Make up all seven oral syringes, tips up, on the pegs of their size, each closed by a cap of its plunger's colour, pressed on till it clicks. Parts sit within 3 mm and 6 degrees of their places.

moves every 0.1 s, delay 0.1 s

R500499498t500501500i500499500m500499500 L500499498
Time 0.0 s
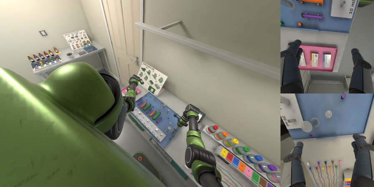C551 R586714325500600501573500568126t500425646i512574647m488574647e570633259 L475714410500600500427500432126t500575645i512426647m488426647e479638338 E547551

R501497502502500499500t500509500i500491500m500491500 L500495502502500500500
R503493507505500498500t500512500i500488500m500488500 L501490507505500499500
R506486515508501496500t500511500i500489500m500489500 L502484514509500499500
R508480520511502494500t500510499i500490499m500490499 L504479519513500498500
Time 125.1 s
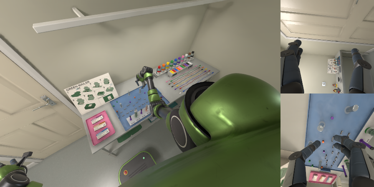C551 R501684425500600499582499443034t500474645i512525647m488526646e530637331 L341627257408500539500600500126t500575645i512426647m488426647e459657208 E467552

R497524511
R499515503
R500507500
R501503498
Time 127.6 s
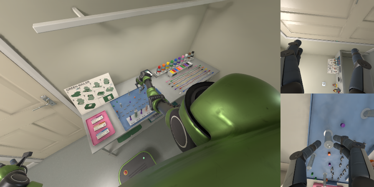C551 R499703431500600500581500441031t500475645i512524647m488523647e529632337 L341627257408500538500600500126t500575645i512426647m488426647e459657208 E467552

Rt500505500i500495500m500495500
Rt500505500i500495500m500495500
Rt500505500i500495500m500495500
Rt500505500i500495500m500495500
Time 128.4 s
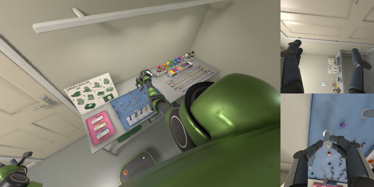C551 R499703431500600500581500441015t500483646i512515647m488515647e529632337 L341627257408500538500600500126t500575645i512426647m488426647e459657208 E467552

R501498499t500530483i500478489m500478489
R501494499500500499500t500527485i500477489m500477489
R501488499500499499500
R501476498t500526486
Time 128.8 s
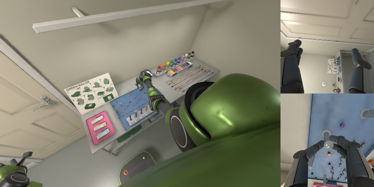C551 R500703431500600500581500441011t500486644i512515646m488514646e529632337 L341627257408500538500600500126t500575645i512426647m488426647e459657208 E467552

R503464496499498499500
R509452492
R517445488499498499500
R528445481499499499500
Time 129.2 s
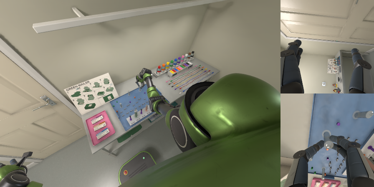C551 R501691430501600500582499443011t500486644i512514646m488514646e530633335 L341627257408500538500600500126t500575645i512426647m488426647e459657208 E467552

R537452475499498499500
R545462469
R551473466499498498500
R555483463
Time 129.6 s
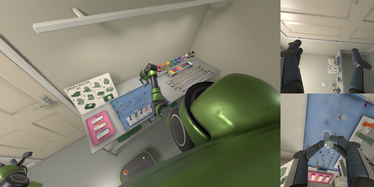C551 R513676422502600500583498444011t500486644i512514646m488514646e534638330 L341627257408500538500600500126t500575645i512426647m488426647e459657208 E467552

R556490462498498498500
R557496462
R557498462498498499500
R558500462
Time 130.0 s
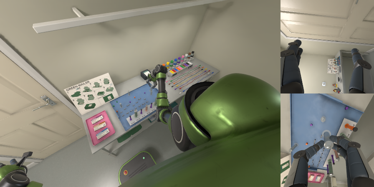C551 R532673410504600499584496446011t500486644i512514646m488514646e541644321 L341627257408500538500600500126t500575645i512426647m488426647e459657208 E467552

R556499462499498499500
R550500466499498498500
R542501471
R528503481
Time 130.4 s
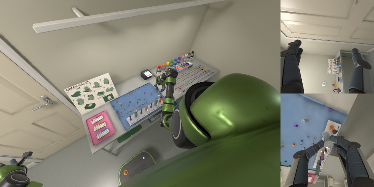C551 R549673399505600498585495448011t500486644i512514646m488514646e547649313 L341627257408500538500600500126t500575645i512426647m488426647e458657208 E467552

R515504489
R505504496
R501503498499500500500t500525487i500476488
hold
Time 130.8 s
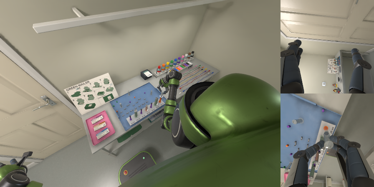C551 R555674396505600497585494448011t500486644i512514646m488514646e549650310 L341627257408500538500600500126t500575645i512426647m488426647e458657208 E467552

hold
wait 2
R500500499
hold
hold
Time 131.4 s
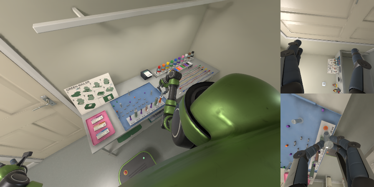C551 R555675395505600497585494448011t500486644i512514646m488514646e549650310 L341627257408500538500600500126t500575645i512426647m488426647e458657208 E467552

hold
R500500499500500499500
R499501499500500498500
R499503499
R499505498m500476488
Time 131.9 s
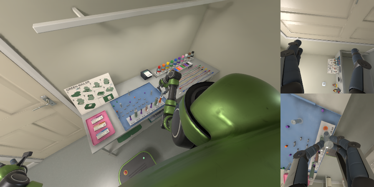C551 R555675396507600497585493448011t500486644i512514646m488514646e549650310 L341627257408500538500600500126t500575645i512426647m488426647e458657208 E467552

R500507498
R500509498
R500513499
R500519499
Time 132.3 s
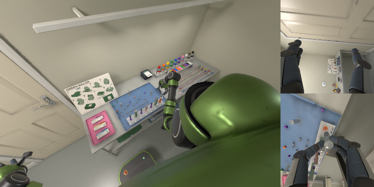C551 R555678395507600496585492448011t500486644i512514646m488514646e549650309 L341627257408500538500600500126t500575645i512426647m488426647e458657208 E467552

R500527499
R500535499
R500539499
R500540499
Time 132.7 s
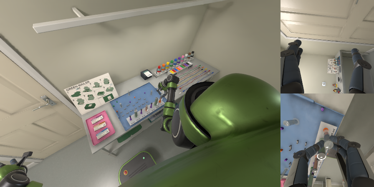C551 R555687396507600497585492448011t500486644i512514646m488514646e548651307 L341627257408500538500600500126t500575645i512426647m488426647e458657208 E467552

R500538498
R501531499
R501521499
hold
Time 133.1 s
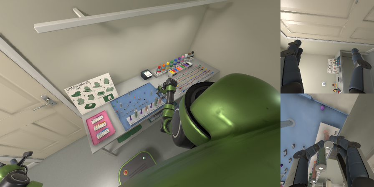C551 R555697396507600497585492448011t500486644i512514646m488514646e548652306 L341627257408500538500600500126t500575645i512426647m488426647e459657209 E467552

Rt500527486i500478490m500478490
hold
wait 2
R501503498t500514494i500488496m500488496
R501500498t500499500i500499500m500499500
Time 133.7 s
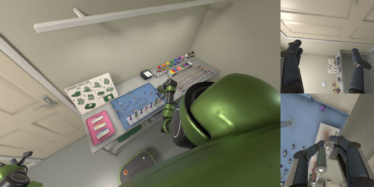C551 R555697397507600497585492448011t500486643i512515646m488514646e548652306 L341627257408500538500600500126t500575645i512426647m488426647e459657209 E467552

R501499498t500498500i500501500m500501500
Rt500498500i500502500m500502500
R500497499t500497500i500503500m500503500
R500493498500499501500t500492501i500508500m500509500
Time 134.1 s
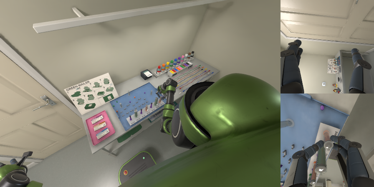C551 R555697396507600497585492448016t500483644i512517646m488516646e548652305 L341627257408500538500600500126t500575645i512426647m488426647e458657208 E467552

R498484498t500490501i500510500m500510500
R495475498501499501500t500493501i500507500m500507500
R484465497501499501500t500497501i500503500m500503500
R472458495
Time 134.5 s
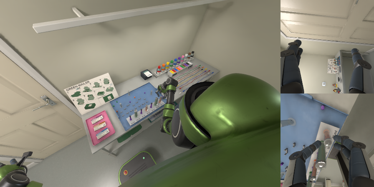C551 R554693395506600497586493449034t500474645i512525646m488525646e548652305 L341627257408500538500600500126t500575645i512426647m488426647e458657208 E467552

R457459493500498501500
R447465492
R439473490500499501500
R436480490500499501500
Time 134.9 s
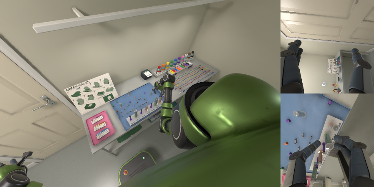C551 R542680394506600497586494450035t500474645i512526646m488526646e545652306 L341627257408500538500600500126t500575645i512426647m488426647e458657208 E467552

R434485489501499502500
R433490489
R433493490501499502500
R432495490
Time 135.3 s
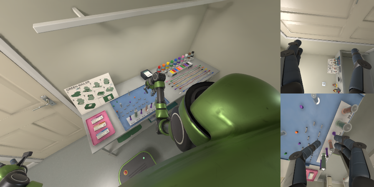C551 R521675391505600498587495451035t500474645i512526646m488526646e539653304 L341627257408500538500600500126t500575645i512426647m488426647e459657208 E467552

R432497490500498501500
R432499490500498501500
R432502490501498502500
R433504489
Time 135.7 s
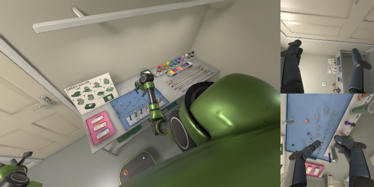C551 R498674388504600498588496452035t500474645i512526646m488526646e532652304 L341627257408500538500600500126t500575645i512426647m488426647e459657208 E467552

R433507489501499502500
R434508490
R434513490501499501500
R436518490501498502500
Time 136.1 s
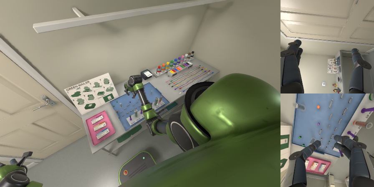C551 R476676385503600499588497453035t500474645i512526646m488526646e525651305 L341627257408500538500600500126t500575645i512426647m488426647e459657208 E467552

R440527491
R448535491
R462541493501499501500
R476541495501499502500
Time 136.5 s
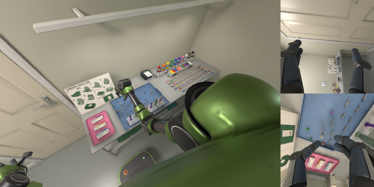C551 R456684382502600500589498455035t500474645i512526646m488526646e518649306 L341627257408500538500600500126t500575645i512426647m488426647e459657208 E467552

R489532498
R496521499
R500511499
hold
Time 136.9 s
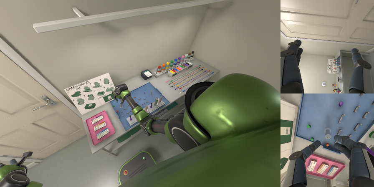C551 R449695381500600500590500456035t500474645i512526646m488526646e517649305 L341627257408500538500600500126t500575645i512426647m488426647e459657208 E467552

R501502499
hold
hold
hold
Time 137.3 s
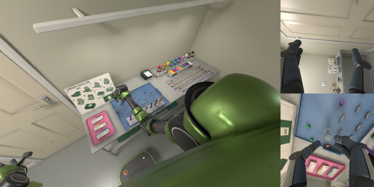C551 R449697381500600500590500456035t500474645i512526646m488526646e517649304 L341627257408500538500600500126t500575645i512426647m488426647e459657208 E467552

hold
hold
R501499500
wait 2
R502502500t500501500
R502506500t500511497i500492498m500492498
R502512500t500503500i500497500m500497500
R501517500t500509497i500492498m500493498
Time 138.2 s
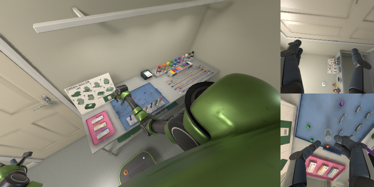C551 R449698381500600500590500456031t500476645i512524646m488524646e517649304 L341627257408500538500600500126t500575645i512426647m488426647e459657208 E467552

R501519500t500521490i500482494m500483494
R501519500t500502500i500498500m500498500
R501515500500500500500t500491504i500505503m500505503
R501512499t500484507i500511504
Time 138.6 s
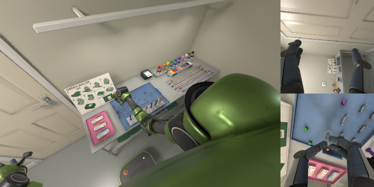C551 R449703382500600500590500456003t500492639i512512643m488513643e517649304 L341627257408500538500600500126t500575645i512426647m488426647e459657208 E467552

Rt500488504m500507503
Rt500496501i500502501m500502501
Rt500500499
Rt500502500i500499500
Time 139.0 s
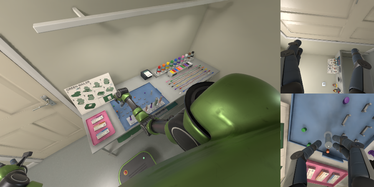C551 R449707382500600500590500456029t500476646i512522647m488522647e517649304 L341627257408500538500600500126t500575645i512426647m488426647e459657208 E467552

Rt500501500
Rm500499499
Rt500506500i500494500m500494500
Rm500494500
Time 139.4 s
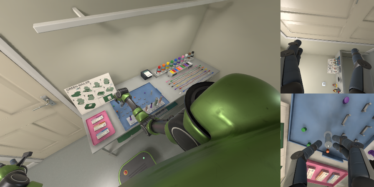C551 R449706382500600500590500456027t500477646i512521647m488522647e517649305 L341627257408500538500600500126t500575645i512426647m488426647e459657208 E467552

Rt500506500i500494500m500495500
Rt500506500i500494500m500494500
Rt500506500i500494500m500494500
Rt500501499i500499499m500499499
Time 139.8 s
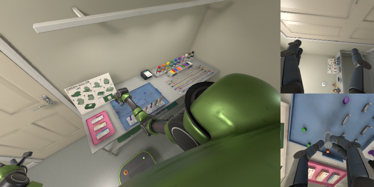C551 R449706382500600500590500456014t500484646i512515647m488515647e517649304 L341627257408500538500600500126t500575645i512426647m488426647e459657208 E467552

Rt500512495i500491496m500491496
Rt500522488i500483492m500483492
Rt500528483i500477489m500477489
Ri500477489m500477489
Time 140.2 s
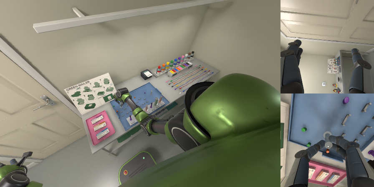C551 R449706382500600500590500456008t500488645i512512646m488513646e517649304 L341627257408500538500600500126t500575645i512426647m488426647e459657208 E467552

R501497499500499500500t500525485i500477488m500476488
R501492499499499499500t500524487m500475488
R501482499499498498500
R502470498499498498500
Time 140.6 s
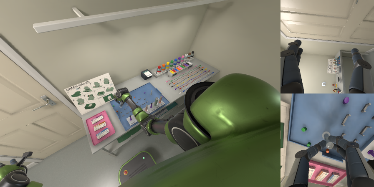C551 R449706381500600500590500456005t500490643i512511646m488514646e517649305 L341627257408500538500600500126t500575645i512426647m488426647e459657208 E467552

R505458494499498498500
R510447487499498498500
R518444476499498498500
R527449464499498498500
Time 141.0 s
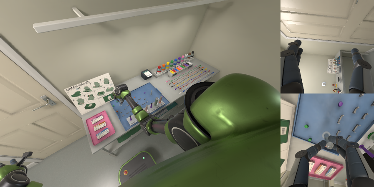C551 R451694380503600499591497458005t500490643i512511646m488514646e517649305 L341627257408500538500600500126t500575645i512426647m488426647e459657208 E467552

R535462454499498498500
R540476447499498498500
R543488443499498497500
R544495442498498497500
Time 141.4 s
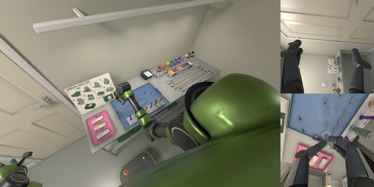C551 R460680367504600499592495461005t500490643i512511646m488514646e523653296 L341627257408500538500600500126t500575645i512426647m488426647e459657208 E467552

R542499445498498497500t500523487m500474487
R537501452498498498500
R527502465499498498500
R516504479
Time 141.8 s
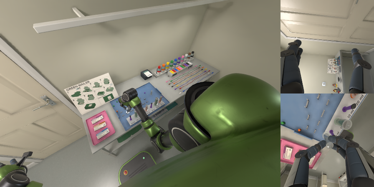C551 R474679349507600498593493463005t500490643i512511646m488514646e534657282 L341627257408500538500600500126t500575645i512426647m488426647e459657208 E467552

R508505490499499499500
R503505497
R501503499
hold
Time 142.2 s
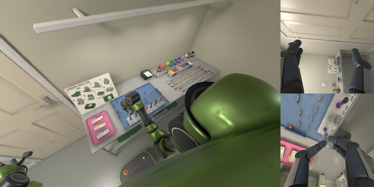C551 R478680344508600497593491464005t500490643i512511646m488514646e538658277 L341627257408500538500600500126t500575645i512426647m488426647e459657208 E467552

R501500499
R501500499
hold
hold
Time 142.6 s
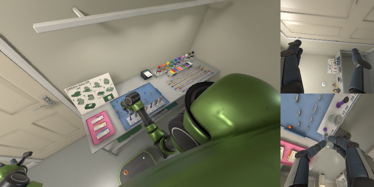C551 R478681344508600497593491464005t500490643i512511646m488514646e538658277 L341627257408500538500600500126t500575645i512426647m488426647e459657208 E467552

hold
Rt500523488m500474486
hold
hold
R500501500498500498500
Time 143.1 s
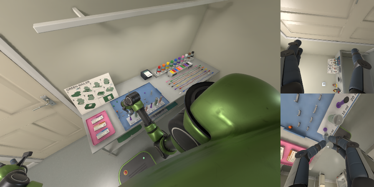C551 R478681344508600497593491464005t500490643i512511646m488513646e538658277 L341627257408500538500600500126t500575645i512426647m488426647e459657208 E467552

R499503500497500496500
R498504501497500496500
R499506500
R500507499
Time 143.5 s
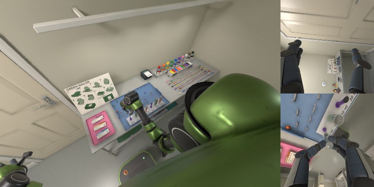C551 R477682345512599494593487464005t500489643i512511646m488513646e536658279 L341627257408500538500600500126t500575645i512426647m488426647e459657208 E467552

R501509499
R501514499
R501520499
R501527499
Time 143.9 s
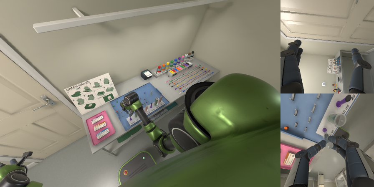C551 R477685345512599494592486464005t500489643i512511645m488513646e537658279 L341627257408500538500600500126t500575645i512426647m488426647e459657208 E467552

R501533499
R502537499
R502537499
R502533499
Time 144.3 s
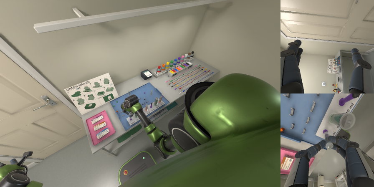C551 R477694345512599494592486464005t500489643i512511645m488513646e538658277 L341627257408500538500600500126t500575645i512426647m488426647e459657209 E467552

R502527499
R502519499
R501512499
R501508499t500522489m500473486
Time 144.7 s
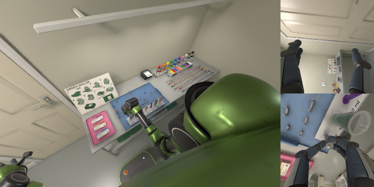C551 R477700345512599494592486464005t500490643i512511645m488513646e539658276 L341627257408500538500600500126t500575645i512426647m488426647e458657209 E467552

Rt500525485i500479490m500477489
hold
hold
R502504499t500513494i500489495m500487495
R502500499t500499501i500499500m500499500
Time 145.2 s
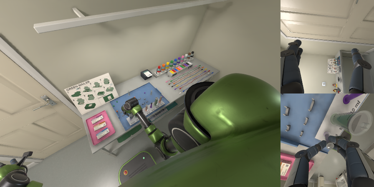C551 R477700345512599494592486464005t500491642i512511645m488515646e539658276 L341627257408500538500600500126t500575645i512426647m488426647e458657209 E467552

R502499499t500498501i500501500m500500499
Rt500497501i500502500m500501500
R501498499501502501500t500496500i500503500m500502500
R501494499501505501500t500492500i500508500m500506500
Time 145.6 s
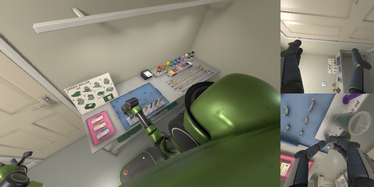C551 R477700345512599494592486464010t500487644i512513646m488517646e539658275 L341627257408500538500600500126t500575645i512426647m488426647e459657208 E467552

R501484499502507502500t500490501i500510500m500507500
R501475501502508502500i500508501
R500466512502507502500t500495502i500504501m500502501
R498462525501507502500t500498501
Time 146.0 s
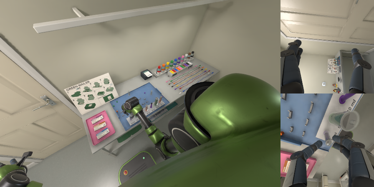C551 R477695345510599495590489457028t500478644i512522646m488523646e540658275 L341627257408500538500600500126t500575645i512426647m488426647e459657208 E467552

R495466543501508502500
R494475556501508502500
R493484564502508502500
R493490567502507501500
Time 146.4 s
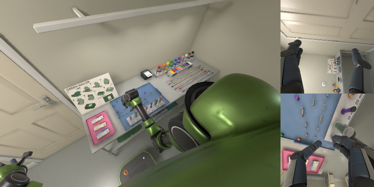C551 R475685359507600495586491450029t500476645i512523647m488523647e533657284 L341627257408500538500600500126t500575645i512426647m488426647e459657208 E467552

R493493568502507502500
R493496569502508502500
R493498569502508502500
R493500569503508502500
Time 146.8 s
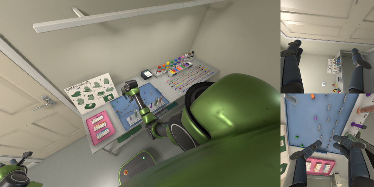C551 R473683382505600496581494442029t500476645i512523647m488523647e525653300 L341627257408500539500600500126t500575645i512426647m488426647e459657208 E467552

R493503568503507502500
R493506568503507502500
R493512567502507502500
R493518563503508502500
